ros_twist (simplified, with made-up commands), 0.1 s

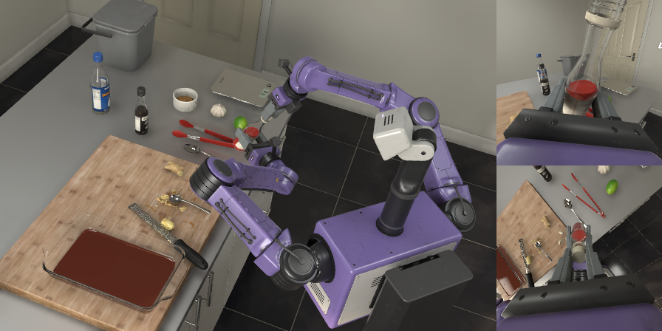R 555 77 297, 38 24 -89, 25 -96 -16, 26. L 616 110 183, 99 11 10, 13 -97 -21, 48. Camera -652 851 1403, 63 -38 -68, -42 -90 11

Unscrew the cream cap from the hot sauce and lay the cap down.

right_twist: {linear: {x: -0.090, y: -0.060, z: 0.114}, angular: {x: -0.03, y: 0.03, z: 0.04}}
right_gripper: {position: 0.000}
left_twist: {linear: {x: 0.015, y: 0.017, z: -0.028}, angular: {x: 0.00, y: 0.00, z: 0.00}}
left_gripper: {position: 0.038}
